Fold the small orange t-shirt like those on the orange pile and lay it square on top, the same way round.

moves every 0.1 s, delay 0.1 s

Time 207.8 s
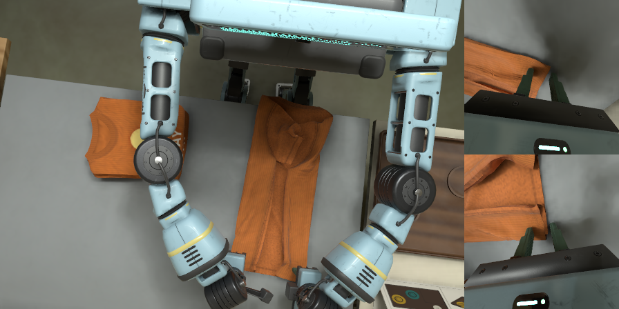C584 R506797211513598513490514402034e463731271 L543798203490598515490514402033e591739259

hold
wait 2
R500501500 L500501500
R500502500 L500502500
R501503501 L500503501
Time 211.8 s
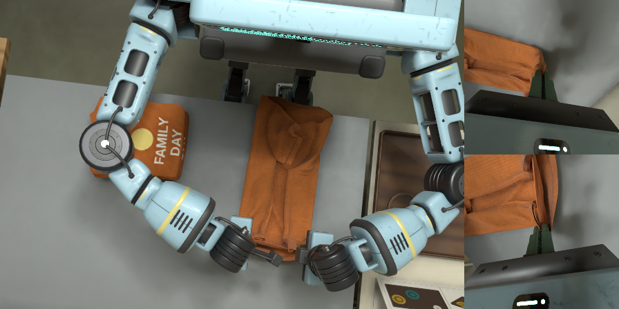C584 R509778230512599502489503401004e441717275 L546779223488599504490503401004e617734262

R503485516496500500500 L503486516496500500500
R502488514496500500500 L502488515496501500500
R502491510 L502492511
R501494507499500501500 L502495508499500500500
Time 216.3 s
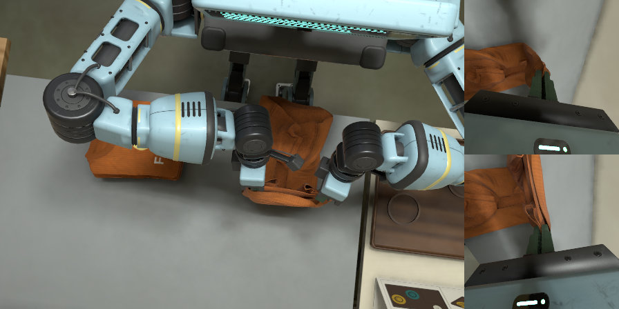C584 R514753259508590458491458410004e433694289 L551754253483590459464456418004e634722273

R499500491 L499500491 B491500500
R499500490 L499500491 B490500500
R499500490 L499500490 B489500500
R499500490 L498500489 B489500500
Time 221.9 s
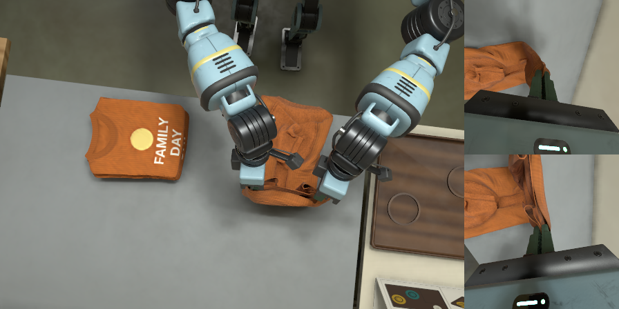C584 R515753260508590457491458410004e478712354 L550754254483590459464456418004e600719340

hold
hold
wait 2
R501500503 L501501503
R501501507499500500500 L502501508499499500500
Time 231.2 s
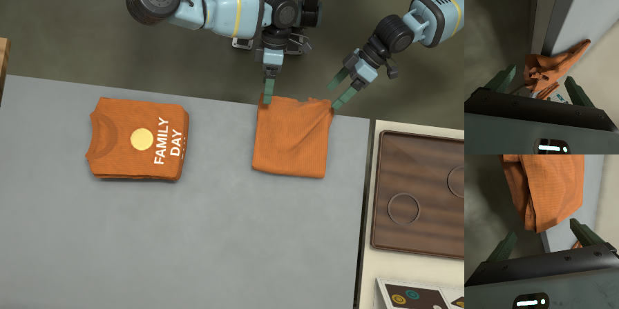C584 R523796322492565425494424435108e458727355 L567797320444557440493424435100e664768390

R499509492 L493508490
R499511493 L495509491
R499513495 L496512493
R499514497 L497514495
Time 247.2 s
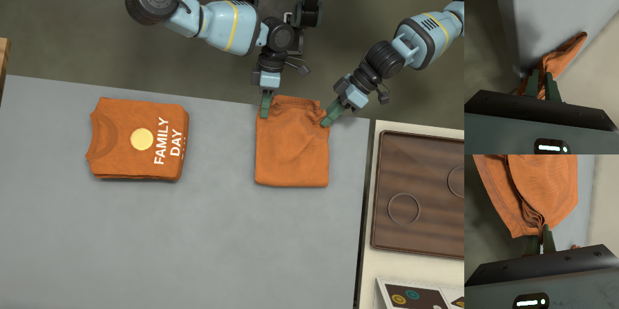C584 R522797308492560421494420440007e457728355 L561796303443554438493422438014e655773381

L500503502
hold
hold
hold
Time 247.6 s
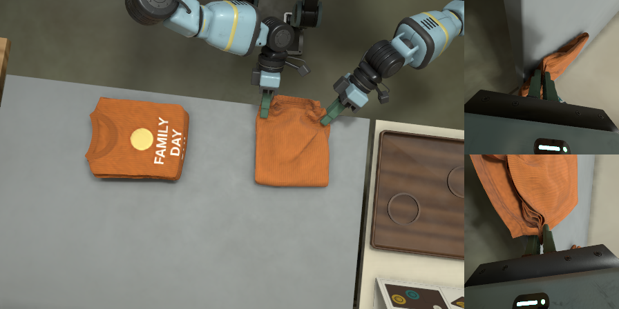C584 R522797308492560421494420440007e457728355 L561797304443554438493422438007e655773382

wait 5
R500498500 L500497500e496505504
R500491500499500500500e493504504 L500490499e487514513
R500482499e490505508 L499482499499500500500e478515519
R499475499e491498509 L499475499e474510520
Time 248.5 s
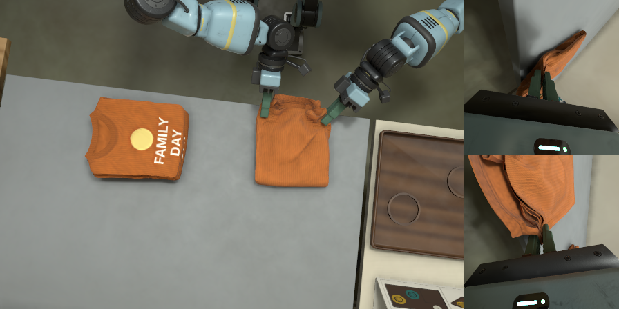C584 R522794308492560420494420441007e456729356 L561794304443554438493422438007e652776384

R500470499499500500500e492491509 L500470499499499500500e473505518
R500472500e495489509 L501472499e476499514
R500477500e497487509 L501477499499500500500e481492512
R500479499e499486509 L500479499e483488511
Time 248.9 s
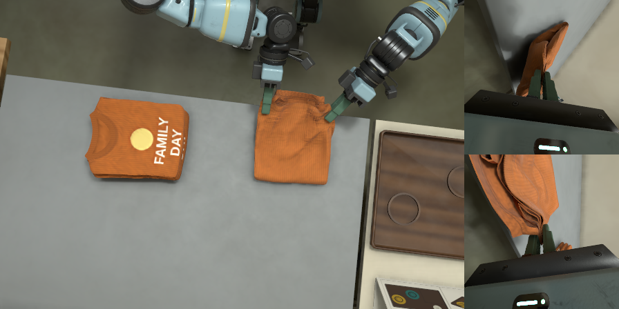C584 R522781307492559420494419441007e453726360 L561781303443553437494421439007e641778392

R500480500e499486510 L500479500e482487511
R500481501e500487511 L500481500e482487511
R500485501e500490513 L500484501e480487513
R501492501e502493515 L500492502501499500500e480487515
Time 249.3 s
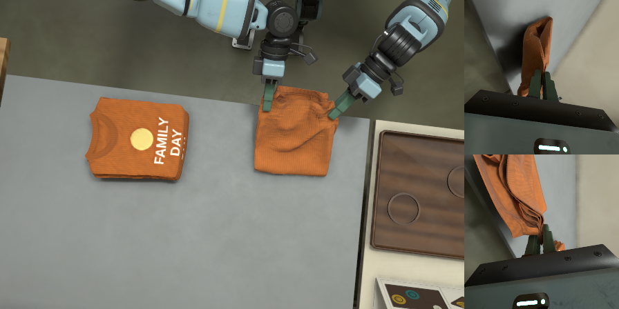C584 R522772307492559420494419441007e453719364 L561772303443553438494421439007e634772396

R501501502501499500500e501502512 L500501502502499500500e482494513
R501505502e500507506 L500506501e489501507
R500505501501500500500 Le496504502
hold
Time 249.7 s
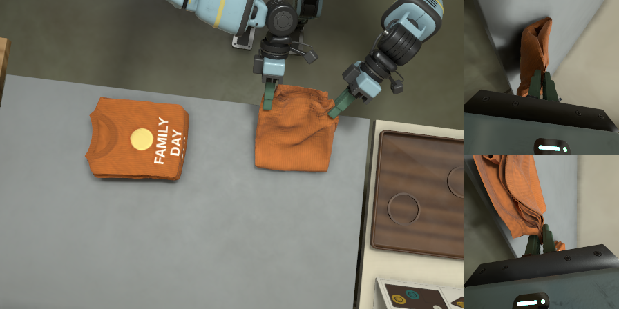C584 R522773308492560421494420440007e453720369 L561773304443555438494423437007e627770402

R500497500
hold
hold
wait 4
R500496500502501500500 L500497499501501499500
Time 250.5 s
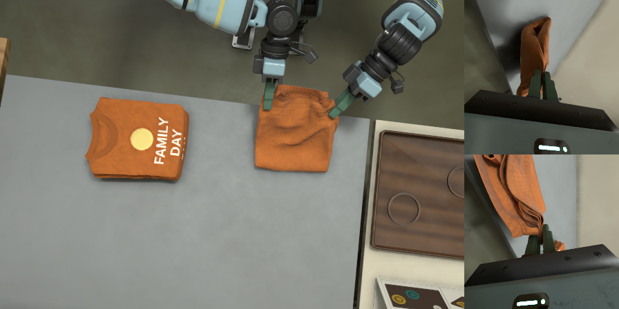C584 R522772308492560420494420440007e453720369 L561772304443554438494422437007e626770401

R500494500504502499500 L500494498503502499500
R500490500505503499500 L500491496505503499500
R499488500507504499500 L500490495507504498500
R499485500509505498500 L499487493508505497500
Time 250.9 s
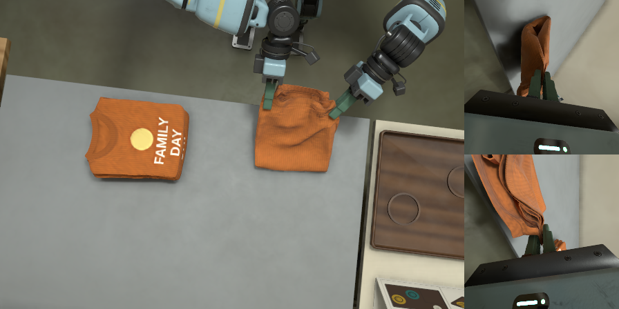C584 R522770308491564424492423436007e453718369 L561770303442557442492425434007e627768398

R500485501510505498500 L499486492509505497500
R500485502510505498500 L499486492509505497500
R500485502510506498500 L499487493509505497500
R500486502511506498500 L499487493509505497500
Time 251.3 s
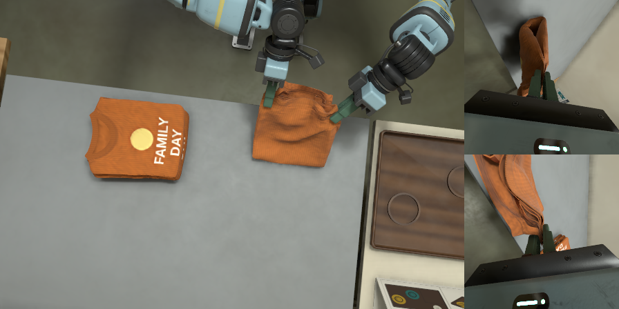C584 R522763308488575435485433427007e455714367 L561764300441567454484435426007e626761386

R500487502511506498500 L500488493509505497500
R501488502510506498500 L500489493509505496500
R501489502510506497500 L499489493509506496500
R500489502509507496500 L498489493508507496500
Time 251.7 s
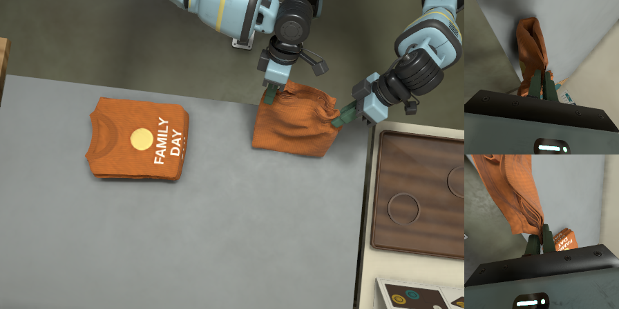C584 R522758309485584449476447419007e458710365 L560759297441575469475447419007e623753375

R501489502508508496500 L498490494507507495500
R501489502508508496500 L498490494507508494500
R501490503507508496500 L499490493507508494500
R502491503507508496500 L498490493507508495500
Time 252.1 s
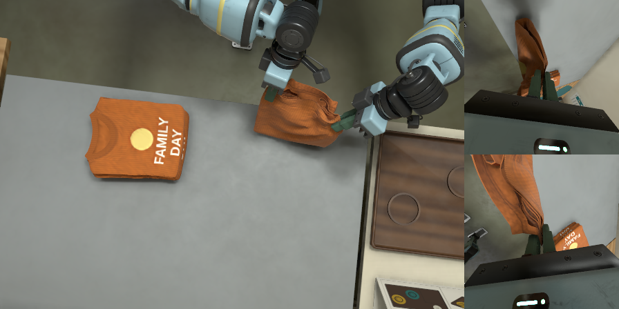C584 R522753310485591462463459416007e460708365 L560755294444582485463459417007e619743366

R502491503508509496500 L497491494507508495500
R502491503508509496500 L496492494506508494500
R502492504508508496500 L496492493506507494500
R503492504507508495500 L496492493507507494500
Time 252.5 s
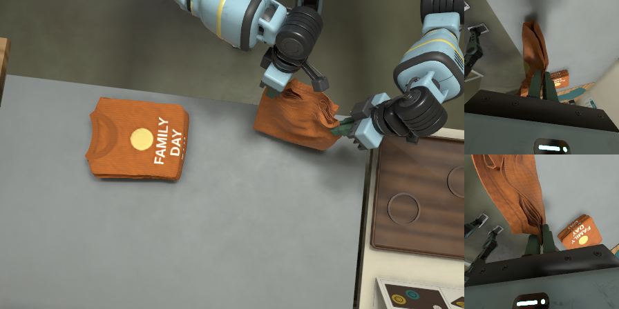C584 R523749312487596475450472418007e463707364 L558751291450587500450471419007e613731357

R503492504507508495500 L496492493507508494500
R502494504507508496500 L496494494506507495500
R502495503506507497500 L497495495505506496500
R502497503504505498500 L498496496504504497500
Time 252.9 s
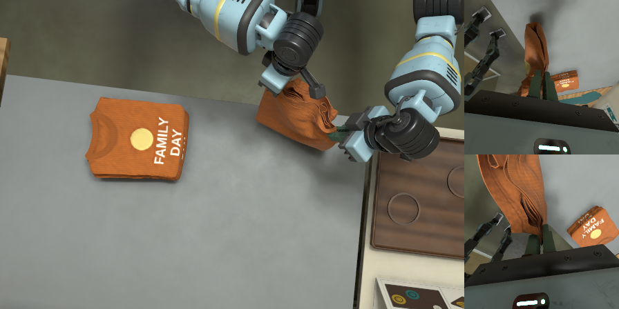C584 R524746314491599487439484422007e465706363 L557748288458589515439484422007e603716352

R502497502503503498500e501495499 L498497498502503498500
L499499499501502498500
hold
hold
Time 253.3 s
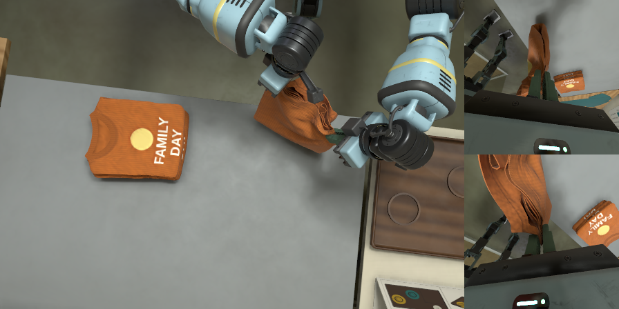C584 R525745315493599492435490425007e466704363 L556747287462590521434490425007e596707350

hold
hold
hold
hold
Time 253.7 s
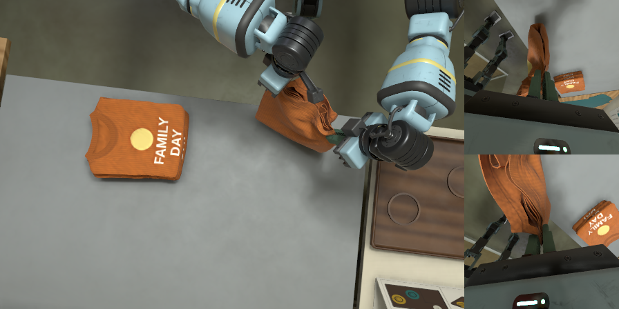C584 R525745315493599492435489424007e466704363 L556747287462590521434490425007e595706350

hold
hold
hold
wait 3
Le505498500
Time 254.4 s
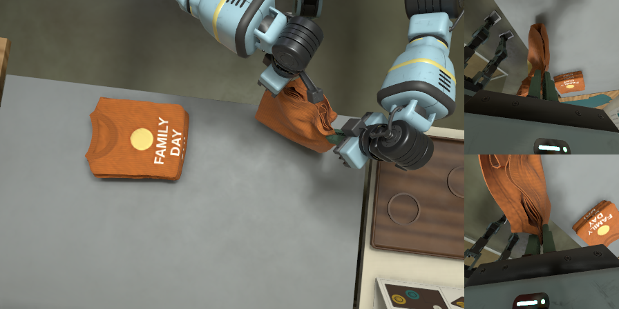C584 R525745315493599492435489424007e466704363 L556747287462590521434490425007e595706350

hold
L501500500e507494499
Le507493499
hold
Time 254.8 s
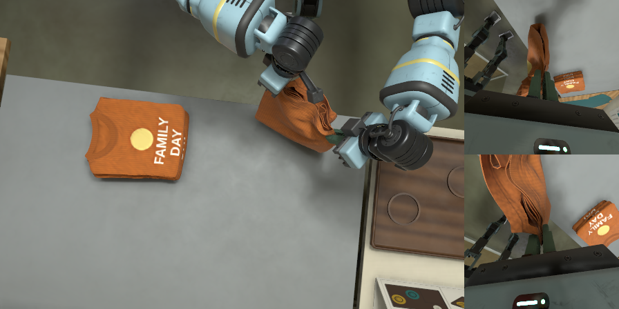C584 R525745315493599492435489424007e466705363 L556747287462590521434490425007e597705349

Le504494500
L500500501
Le504492500
hold
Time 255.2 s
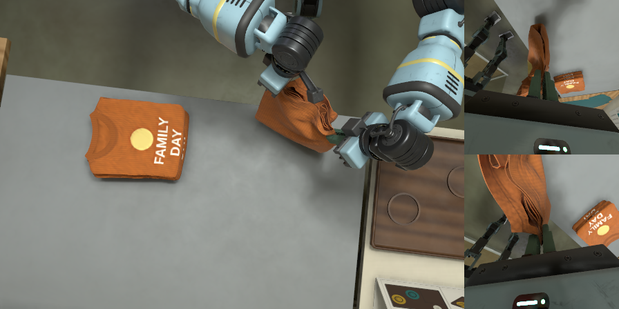C584 R525745315493599492435489424007e466704363 L556747287462590521434490425006e600703349

R500500500 Le502491499
hold
Le502492499
R500499500500501500500 Le502491500
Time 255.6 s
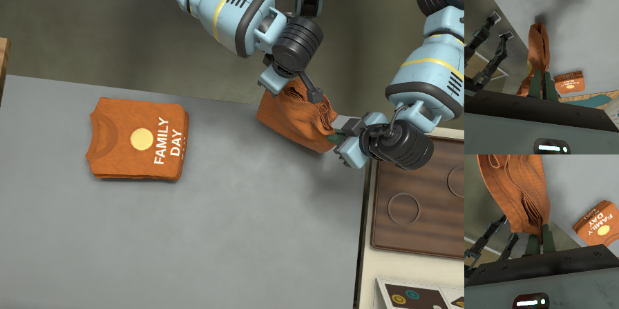C584 R525745315493599492435490424007e466705363 L556747287462590521434490425006e600700349

L500500500
Le500493500
hold
hold
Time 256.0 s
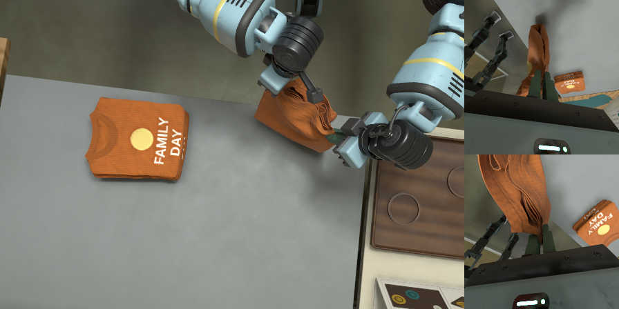C584 R525745315493599492435489425007e466704363 L556747287462590521434489425006e601697349

hold
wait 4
L501500500
R501500501 L502500501
R502500502 L502500502 B502500499
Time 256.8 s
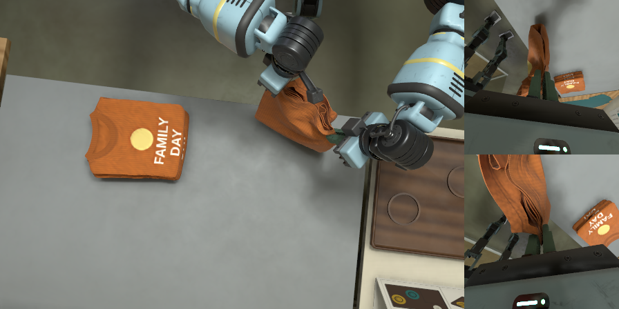C584 R525745315493599492435489425007e466704363 L556747287462590521434489425006e601696349

R503500503 L503500503501499500500 B503500498
R503500503501499500500 L504500503 B504500497
R504500504 L505500505500499500500 B505499496
R506500505500499500500 L507500507 B506499495
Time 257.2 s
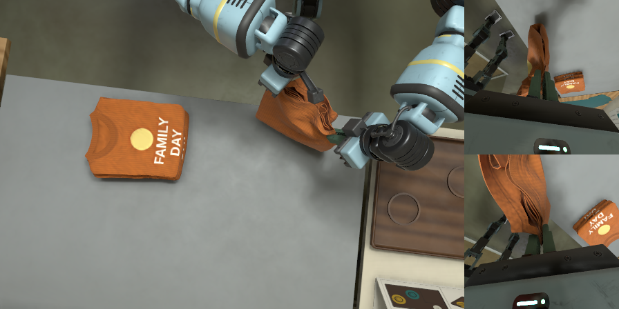C584 R525745315493599493435490425007e466704362 L556747287462590521435490425006e604696348

R506500506 L508500508500499500500e523495502 B507499494
R507500507500499500500 L509500508 B508499494
R508500508500498500500 L510500509500499500500 B509499493
R509500508 L510500510500498500500 B510499492
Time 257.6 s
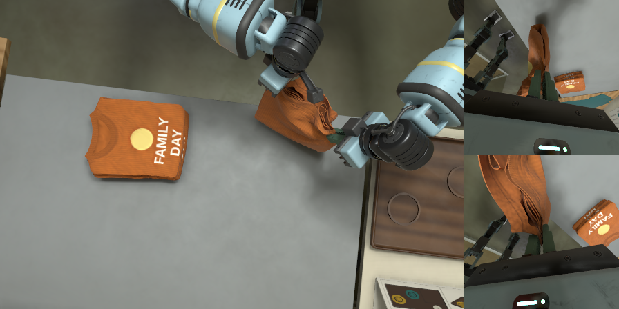C584 R525745315493599492435489425007e465705361 L556747287462590521434490425006e612694344

R510500509501498499500 L511500511501498500500 B510499492
R511500510 L513500512501498500500 B511499491
R511500511500498500500 L514500513500498500500 B512499490
R512499512500498500500 L514499514500498500500 B513499490
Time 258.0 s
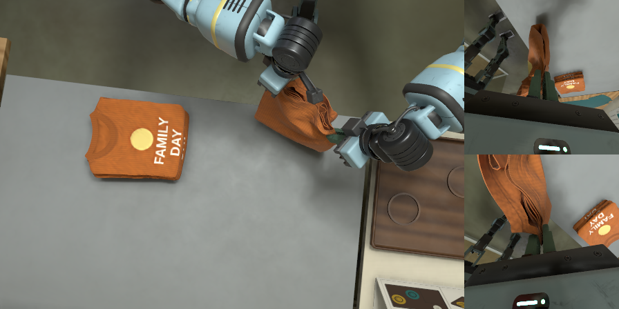C584 R525745315493600493435490425007e463705358 L556747287462590521435490425006e619694340

R513500512500498500500 L514500514500498500500 B514499489
R513500512500498500500 L515500515500498500500 B514499489
R513500512500498500500 L516500515501498500500 B515498488
R514500514501498500500 L517500517501498500500 B515498488
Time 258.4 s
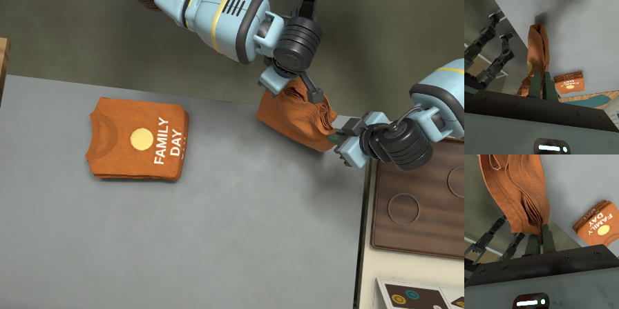C584 R525745314493599492435489425007e461706354 L556747287462590520435489425007e626693335

R514500514501498500500 L516500517500498500500 B516498488
R515500514500498500500 L517500516500498500500 B516499488
R516500515500497499500 L518500517500498500500 B516499487
R515500515500497499500 L518500518501497500500 B517498486
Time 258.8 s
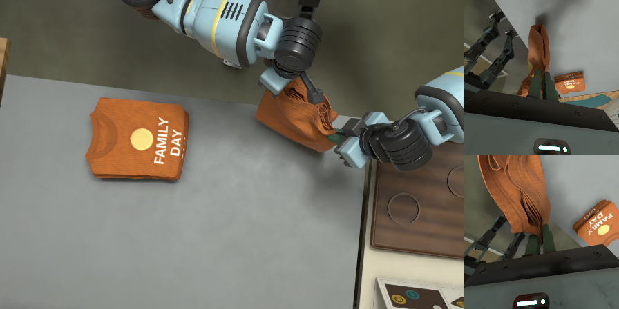C584 R525745314493599492435489425007e460706350 L556747287462590521435489425006e632693329

R515500515501497500500 L518499518501497500500 B517498487
R515500515501498500500 L517499517500498500500 B517498487
R516500515500498500500 L518500517500498500500 B517498487
R515499515500497500500 L519501518500497500500 B516499486
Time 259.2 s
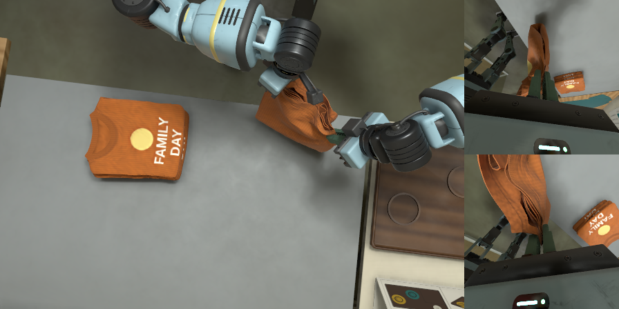C584 R525745314493599492435490425007e458707346 L556747287462590521435489425007e636693324

R515499515500497500500 L518500518500497500500 B516499487
R515500515500498500500 L518500518501498500500 B517498487
R515500514501498500500 L517500517501498500500 B517498487
R514500513501497500500 L516500516501498500500 B516498487
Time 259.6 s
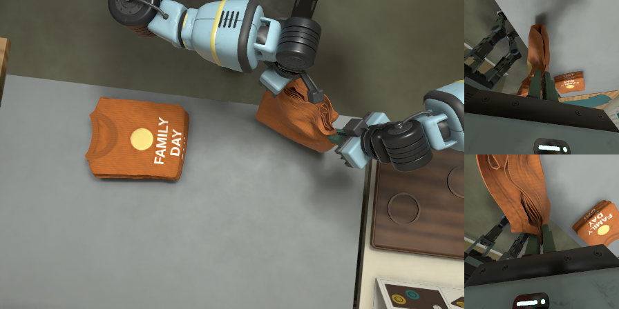C584 R525745314493599492435489425007e456707341 L556747287461590521435489425007e639693320

R514500513 L517500516500498500500 B515498488
R514499514500498499500 L517500516500498500500 B515499488
R513499514500498499500 L515499516500498500500 B515499488
R513500512500498500500 L514500514500498500500 B514499489
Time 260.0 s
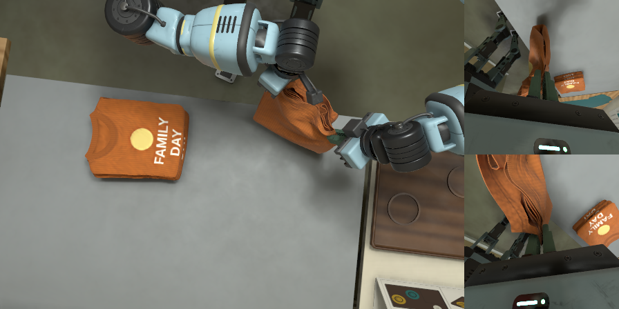C584 R525745314493599492435490425007e455708337 L556747287461590521435489425006e642694316

R512500511500498500500 L514500513500498500500 B513499490
R512500511500498500500 L514500514500498500500 B512499490
R511500511500498500500 L513499513501498500500 B512498491
R510500511500498500500 L512500512 B511498491
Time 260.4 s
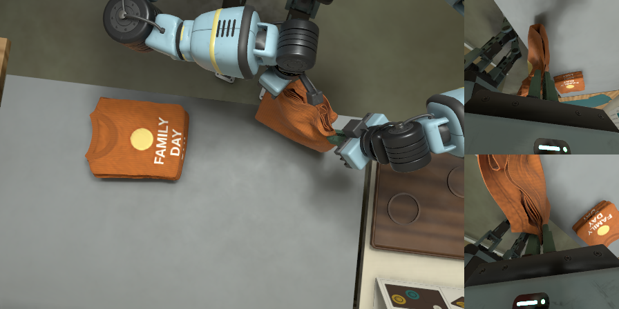C584 R525745314493599492435489425007e454708334 L556747287461590521435489425007e643694314

R509500509 L510500511500499499500 B510499492
R509500508501499500500 L510500510500498499500 B510499492
R509499508501499500500 L510499509 B509499493
R506500506500499500500 L508500507500499500500 B507500494
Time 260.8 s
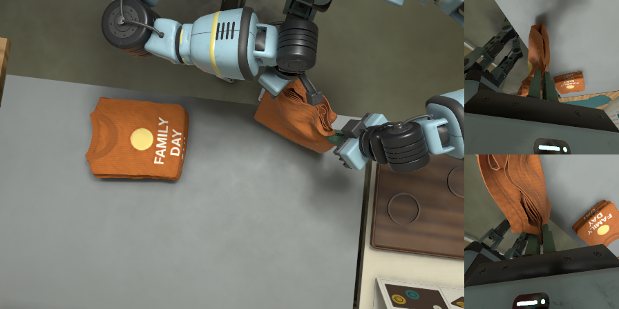C584 R524745314493599492435490425007e454708331 L555747286462590521435490425006e643695312

R505500506500499499500 L507500507 B506500495
R506500506500499499500e505504500 L506500506 B506499496
R505499504500499500500e505504500 L505500505500499500500 B505499497
R502500502 L503500504 B503500497
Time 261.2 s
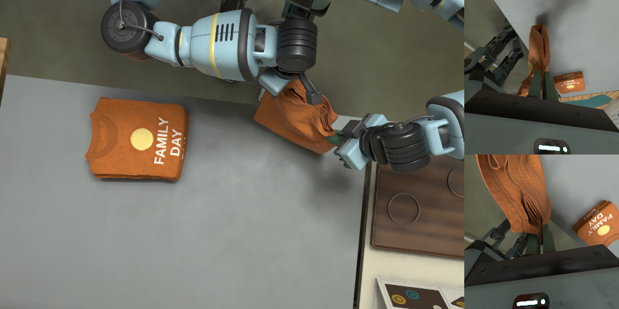C584 R525745314493599492435490425007e453709330 L555747286462590521434490425006e643695312

R502500502 B502500498
L502500501
hold
hold
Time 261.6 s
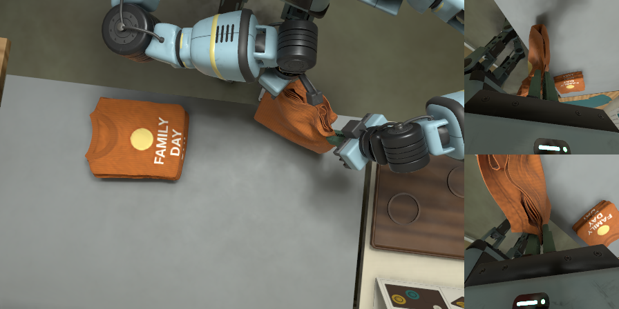C584 R524745314493599492435490425007e454709329 L555747286462590521435490425006e644695312

hold
hold
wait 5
R502500502501501499500 L500500500500501499500
R504500504502503498500e499496499 L501500501501503498500
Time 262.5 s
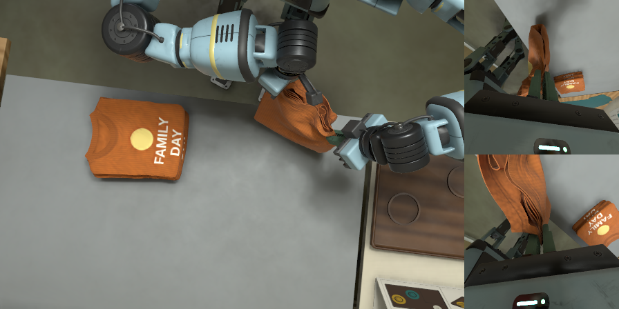C584 R524745314493599492434490425007e454709329 L555747286462590521434490425006e644695312

R507501505502505496500e499494499 L502501501502505496500
R509501506503506495500e499496500 L502501502503506495500
R511501509504507494500e499495500 L502501503503507494500
R512502510504508494500e498493499 L503502503503508493500
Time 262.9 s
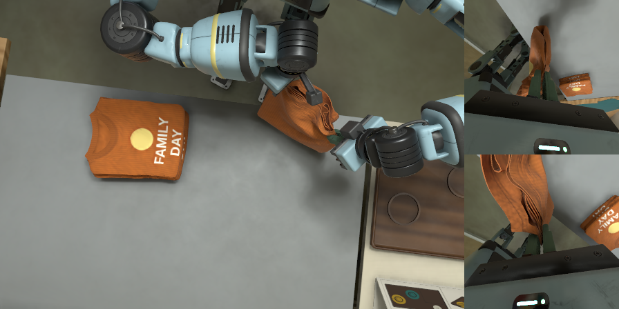C584 R528746316499600497429497430007e453708329 L556747287469591527429496430006e641695309

R512502510504509493500e497492499 L503502503503509493500
R512501510505509493500e497494500 L503502502504509493500
R512500510505509493500e498500500 L504501502504509492500
R513501510505508493500 L504502502503509492500
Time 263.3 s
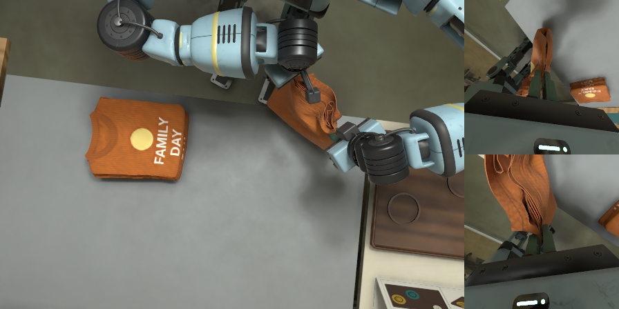C584 R533746321508600502420508440007e453704328 L557748288483592535420508440006e636694303

R513502510504508493500 L503502502503509493500
R513501510504509493500 L503500502503509493500
R513501510505509493500 L504501502504508493500
R512501509505508493500 L503501502504508493500
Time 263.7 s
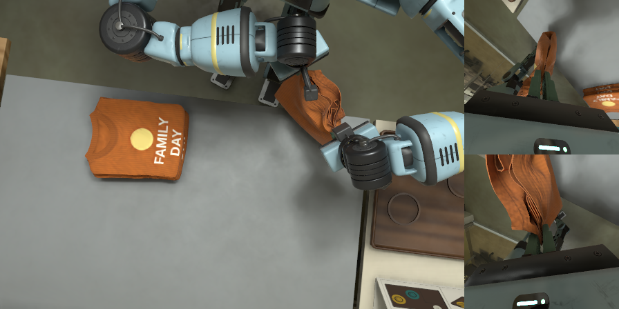C584 R539747325519598507415520452007e452708329 L559748289499591541414520452006e631694297

R513501509504508493500 L503501502503509493500
R513501509504509493500 L504501502503509492500
R512500509504508494500 L504501502503508493500
R509500507504507495500 L502501501503507495490
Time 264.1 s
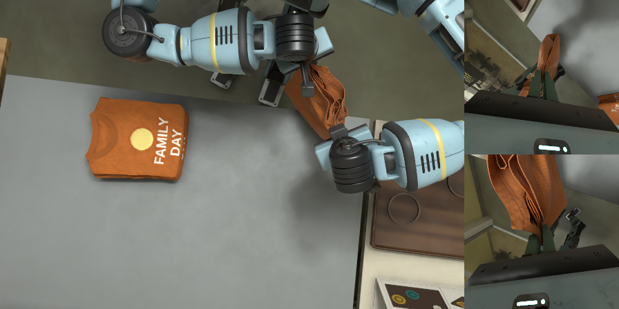C584 R544747329530595510412532465007e453713330 L560749290514588545412532465006e625694293

R507501506503505496500 L502500500502505496500
R505501504501503497500 L501500500501503497500
R503500502 L501500501501502498500
hold
